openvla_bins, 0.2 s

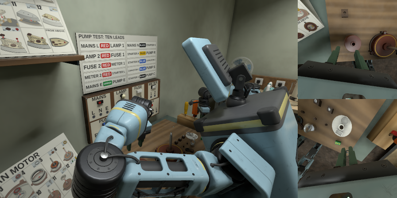R 366 159 1140, 0 95 31, 0 -31 95, 10. L -62 204 719, -15 84 52, 84 -17 51, 45. Base. Camera 651, 1 -94 -33

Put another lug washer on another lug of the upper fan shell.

107 129 92 126 101 119 12 128 128 128 128 128 128 105 128 128 128
